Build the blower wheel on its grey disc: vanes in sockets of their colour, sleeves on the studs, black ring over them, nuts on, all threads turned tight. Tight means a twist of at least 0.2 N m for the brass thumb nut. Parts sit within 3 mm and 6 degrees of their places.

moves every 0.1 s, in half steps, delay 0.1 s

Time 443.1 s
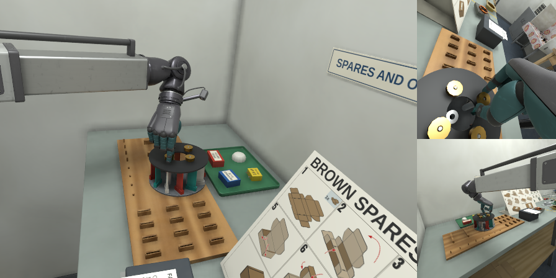C525 R481594416499600500491500400003t515530622i516565623m507532571r492528565l483531556e460541428

hold
hold
hold
hold
R500498500502452501500t500508498i500492499
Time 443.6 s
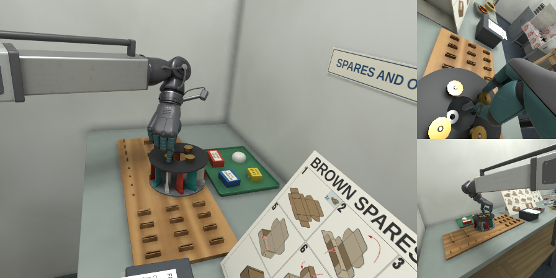C525 R481594416500600500490500400003t516531622i516565623m507533570r492528565l483531556e461542428

R500498500502406501500t500501500i500499500r500500499
R499498497500386500500t500499500i501500500r500500501
R498500499500382500500i501501500r499500500
R501500498501382498500t499499499i500501500r500500499
R501500498501382498500r500500499
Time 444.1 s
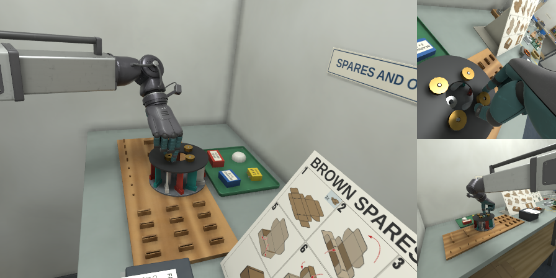C525 R480594416498600500566502425006t516529622i517568623m507533570r492528566l483531556e444541420

R501498498501382498500t499496500i500504500
R501498498501382496500t499495500i499504500m500500506r500501504l500500506
R501498498501382496500t499496500m500501506r500501506l499500505
R503498499503384497500t499503500i499495499m499504516r499503511l499501513
R503498499503386497500t500506500
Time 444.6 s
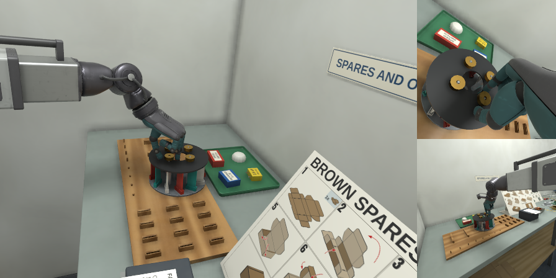C525 R480594416498600499598502519013t515524622i516571623m507533576r492529570l483531561e434541396

R503498499503388497500i500496500
R503498499503386497500t500505500i500501500l500501503
R504496500503384499500t500500499i500502500
R505496498503384499500t500505498i501497499m500499499r500499499l501500500
R507498498503394499500t500511496i501491498m501498496r500499496l501499497
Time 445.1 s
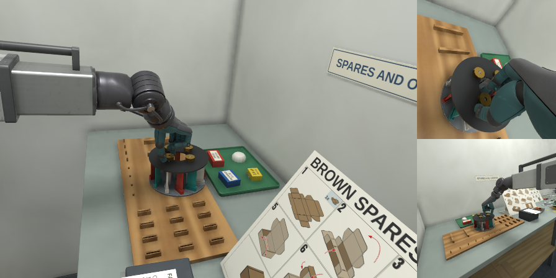C525 R480594416499600499536501593009t516528622i515568623m506537587r491532578l482532570e449541380

R504500500503466499500t501514496i502488498l502499496
R504500500503552499500t499513496m500498496r500499496l502499496
R503500499500600500500i501491498m500498496r500499496l502500496
R503500499500612500500m500498496r500499496l501499496
R504500500499614497500t500512496m500499496r500499496l501499496
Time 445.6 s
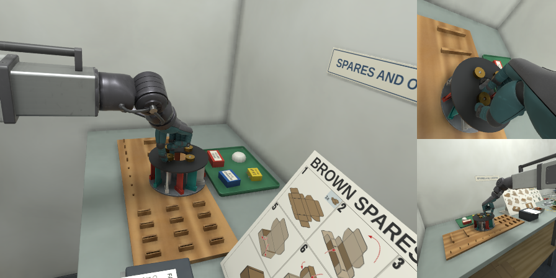C525 R480594416498600500550501587004t516530621i516565623m506534581r491530574l484531564e451541379

R504500500499612497500m500499496r500499496l500500497
R503500499501610498500m500499496r500499496l500500498
R503500499500612500500m500499496r500499496l500500498
R503500497498616499500m500499496r500499496l500500498
R503498497498616499500
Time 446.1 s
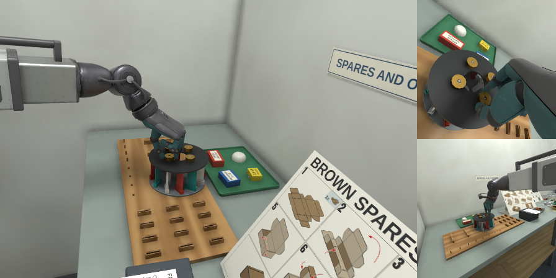C525 R480594416498600500600502504003t516531621i516566623m507532575r491529569l483530559e434541394

R503498497498616499500t501511497i501489498m500500497r500500496l500501499
R503500497498616499500
R503500499497616501500
R501500498499614502500i501490498m500501498r500500497
R501500498499614502500
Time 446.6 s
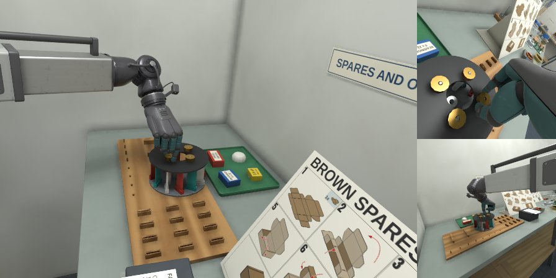C525 R481594416499600500554501416003t516531621i516566623m507532571r492528565l483531557e442541419

R501500498499608502500t501509497i501491498
R501500498499540502500t500504499i500496499m500500501r500500499
R499500497499454502500t500499500i499500500r500500501l500500501
R499498497499400502500i500501500m500499501l500500501
R501498498500384500500t499499500l501500500
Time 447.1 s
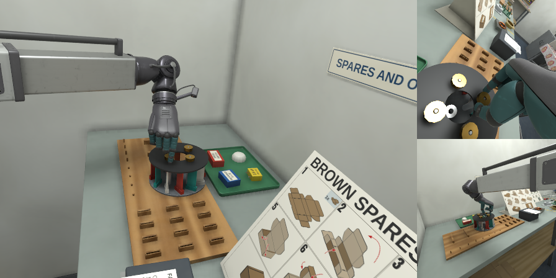C525 R481594416499600500527501404005t517529622i515567623m507532571r492528565l483531557e454541426

R501500498501382498500i501501500l501500500
R501500498501382498500t499498500i500502500
R501500498501384498500t499498499
R501500498501384498500t500498499i500501500
R503498499503384499500t500497500m500501503r500500503l500500502
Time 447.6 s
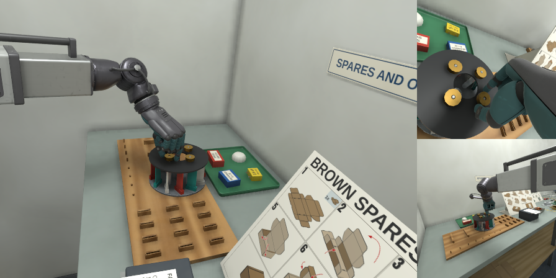C525 R480594416498600499596502474008t516527621i516569623m507532571r492528566l483531557e435541407

R503498499503384499500t499499501i499502500m499505516r499503512l499502514
R503498499503386497500t499503501i499499500
R503498499503388497500i499498500
R504498500503388499500t500505500m500501503r500501502
R504498500503386499500t500505500i500496500
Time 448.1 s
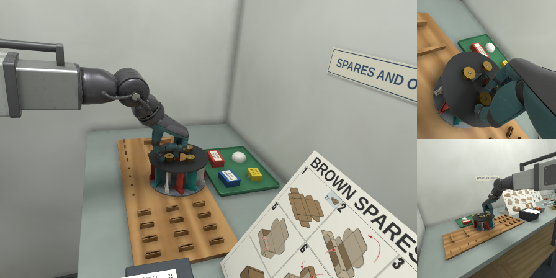C525 R480594416499600498573502568009t515528622i515569623m506536587r491531578l482532569e440541385

R504496500504384500500t499500500i500496500l500500501
R504496500504386500500t499499500i500496500
R506498500504450500500t499504499i500499500
R504500500502538501500t501511497i501494499m500499498r500499497l501500499
R501500498499596502500t501515495i502490498m500498496r500499496l501499496
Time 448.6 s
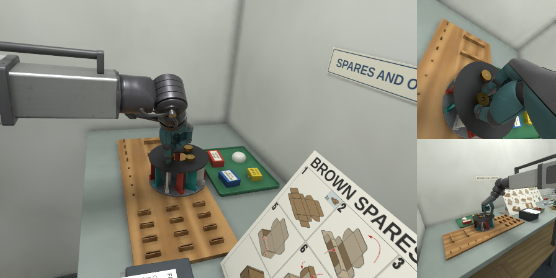C525 R481594416500600500511500599008t515528623i515565623m506536587r491532578l482532570e460541379

R500500500500612500500t502515495i502488497m500498496r500499496l502499496
R500500500501614498500i502487497m500498496r500499496l502499496
R502498501501612498500m501498496r500499496l501500496
R502498501499610497500t504513496m501499496r500499496l501499496
R502498501499612497500m500499496r500499496l501499496
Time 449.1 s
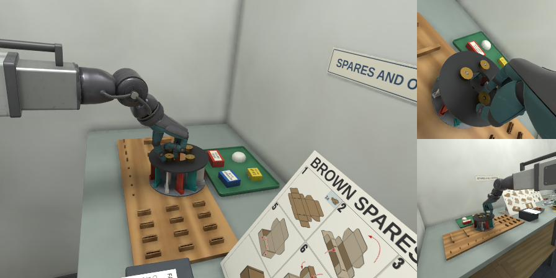C525 R480594416498600500589502546004t514530622i516565623m507533581r491530573l483531563e439541385

R502498501499614497500m500499496r500499496l501500496
R502498501498616499500m500499496r500499496l500500497
R504498501498616499500m500499496r500499496l500500498
R504498501498616499500m500499496r500500496l500500498
R504498501497616501500
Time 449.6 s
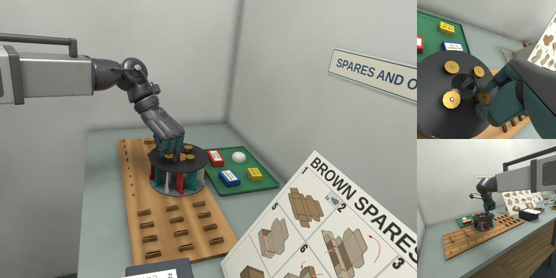C525 R480594416499600501586502448003t514530622i516565623m507532574r492528568l483530558e435541408

R504498501497614501500t504514496i501487497m500500497r500500496
R504498501497616501500
R502498501497616501500
R504498501499586504500t504513496m500501498
R504498501499542504500
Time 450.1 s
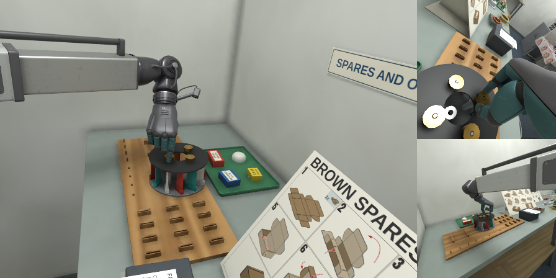C525 R480594416500600500501500400003t515530622i515565623m507532571r492528565l483531556e455542427

R503498499
hold
hold
R503500499500470500500t501506498i501494499r500500499
R503500499500426500500t499500500i500501500r500500501l500500501
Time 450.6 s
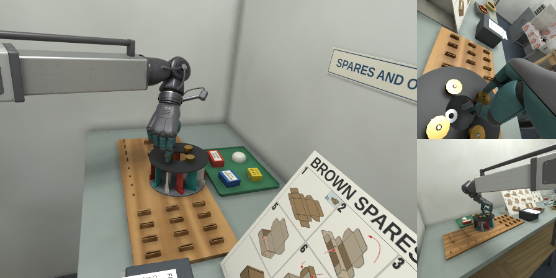C525 R480594416499600500493500400004t516531622i515566623m507533570r492528565l483531556e460542428

R503498499500396500500t500499500r499500500l499500500
R503498499501388498500t500499500r500500499l501500500
R501500498501386498500t500499500i500501500r500500499l501500500
R501500498501384498500t500499500
R501500498501384498500t500497500i500504500
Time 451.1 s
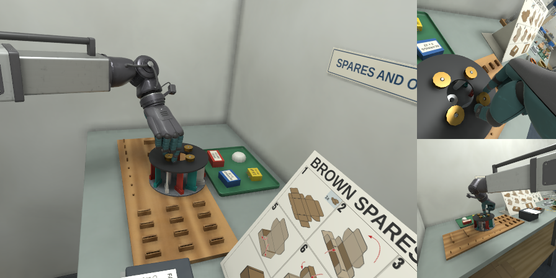C525 R481594416499600499576501435007t516528622i515568623m507533570r492528565l483531556e441541417

R501500498503386499500t499497499i500502500
R501500498503386499500t499497499m500500503r500500502l500500502
R502500501503386499500t499501500i500503500m500502510r500501506l499500509
R502498501503386499500t499505500i500499500m499504517r499503512l499502514
R503498499503390499500i500497500l499502512
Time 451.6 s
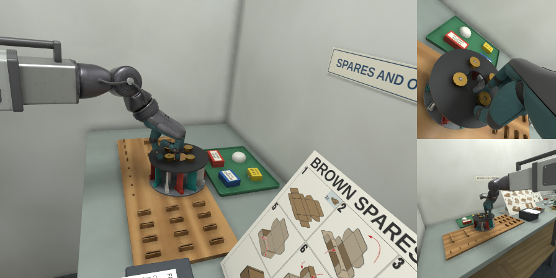C525 R480594416499600498595502532012t515526622i515572623m507533576r492529570l483530561e434541393

R503498499504390501500t500505500i500498500
R504500500504386501500t500504500i500497500
R506498502504384501500t500499500i500497500
R504498501504384501500
R504498501504434501500i500496500
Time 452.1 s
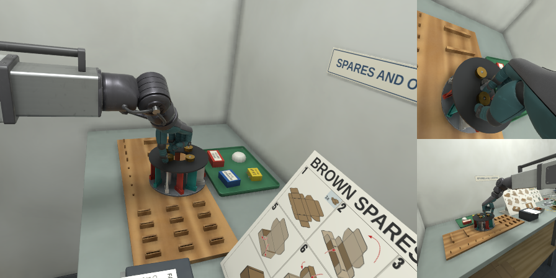C525 R480594416500600499524501597009t516528622i515567623m506537587r491531579l482532570e452541379

R504500501501522503500i500495499
R500500500501588503500t500504499i500497500m500500499
R498500499502612501500t501510497i501493499m500499497r500499497l501500499
R501498498500614500500t502515496i502488498m500498496r501499496l501499496
R502498501500612500500t502514496i502486497m500498496l502499496
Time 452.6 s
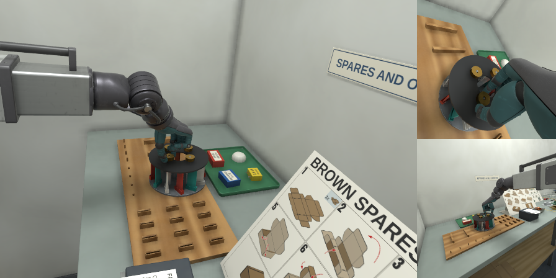C525 R480594416499600500560501580006t514529622i515565623m506536585r491531578l482532569e447542380

R502498501501612498500m501498496r500499496l502499496
R500498500501614498500m501498496r500499496l501500496
R502498501498616499500m500499496r500499496l501499496
R502498501498616499500t503512496m500499496r500499496l501499496
R502498501498616499500i502486497m500499496r500499496l501500496
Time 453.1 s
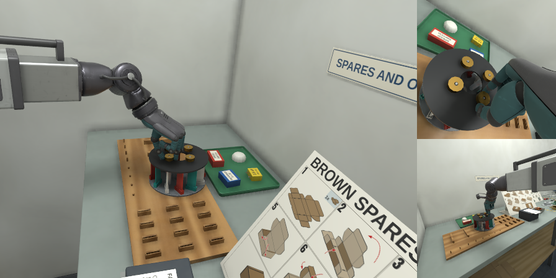C525 R480594416498600500600502492004t514530622i515565623m507533579r492529572l484531562e434541397

R502498501498616499500m500499496r500499496
R502498501498618499500m500499496r500499496
R502498501497618501500m500499496r500499496l500500498
R502498501499616502500
R502500501499616502500m500500497r500500497
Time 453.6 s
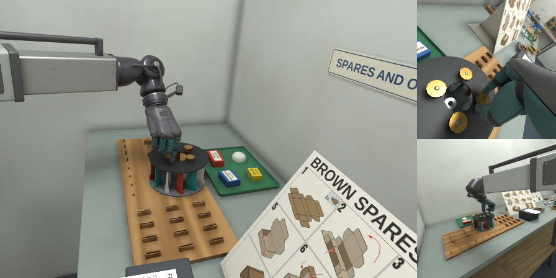C525 R480594416500600501544501410003t515530622i516565623m507532573r492528567l484531557e444542420

R502498501497574501500t501507498i501492499m500500499r500500499
R504498501497488503500t500501500i500499500m500500501r500500501l500500501
R503498499499420502500t501499500i500501500m500500502
R500498500500392500500
R500500500500386500500t500499500i500501500
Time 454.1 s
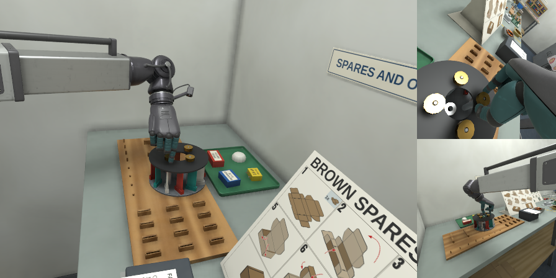C525 R481594416499600500539500408006t516528622i515567623m507532573r492528567l484530557e450542425

R503500499500384500500
R503500499501384498500t500496500i500504500
R501500498503386499500t500496500i500505500m500502505r500500503l500499504
R501500498503386499500i500503500m500502506l499501508
R503500499503386499500r499503506l499501507
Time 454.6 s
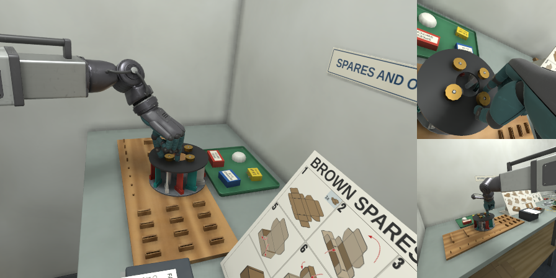C525 R480594416498600499599502487012t515525622i515571623m507533576r492528569l483530559e434541404

R503500499503388499500t500505500i500493499m499503509r499503508l499502510
R503498499503390499500t500506500i500495500
R504498500504390501500
R504498500504388501500t500505500i500503500m500501502l500501502
R504500501504386501500t500501500i500499500
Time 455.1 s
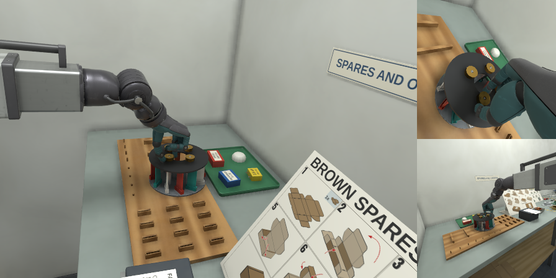C525 R480594416499600498571502570008t516529622i515567623m506536586r491531578l482532570e442541383

R504500501504384501500t500506498i501493499m500499499r500500498l501500499
R506498502503418503500t500511496i501487498m500498496r500499496l501499497
R504498501503504503500t500514495i502486497l502499496
R502498501501578503500i502488497m501498496r500499496l502499496
R500498500501610503500t499516495i502488497m501498496r500499496l502500496
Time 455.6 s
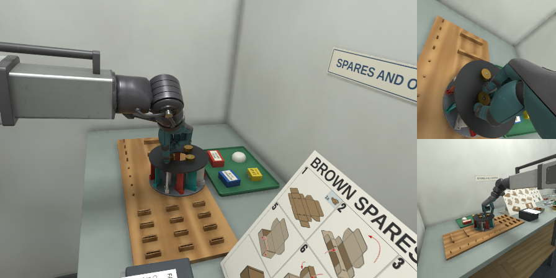C525 R481594416500600500512500599005t517529622i516564623m506535583r491530576l483531567e458542379

R503498499500614500500t501515495m500499496r500499496l501499496
R502498501500612500500i501487497m500499496r500499496l501499496
R502498501501612498500m500499496r500499496l500499496
R502498501501614498500m500499496r500499496
R504498500498616499500t503513496i502486497m500499496r500499496l500501498
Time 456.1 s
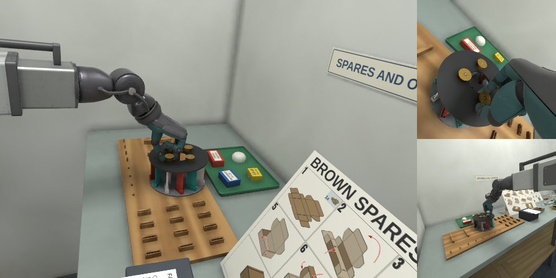C525 R480595416499600500593501536003t515531622i515566623m507533577r492529570l484530560e437541387

R504498500498616499500m500499496r500499496
R504498500498616499500
R503498499498618499500t502514495m500500497r500500497l500501499
R503498499497618501500
R503498499497616501500
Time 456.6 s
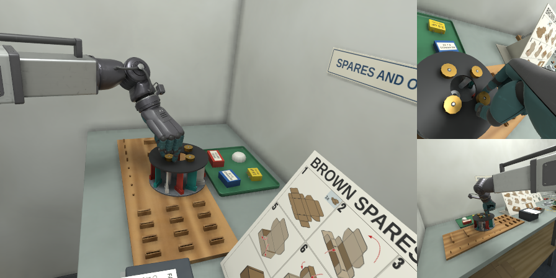C525 R480595416500600501579501438003t516530622i516565623m507532572r492528566l483531557e436542411

R503498499499616502500m500501498r500501497
R502498501499618502500
R502498501499604504500
R500498500499562504500
hold
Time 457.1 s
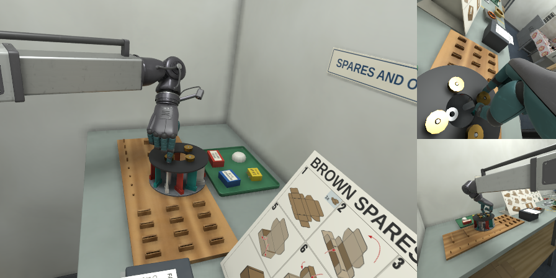C525 R481594416500600501496501400003t515531622i516566623m507533570r492529564l483531556e457542427

hold
R503498499499456502500t502512496i501488497
R503498499499410502500t501506498i500494499r500500499
R501498498500388500500t500499500i501500500r500500501l499500500
R500498500501386498500r499500500l499500500
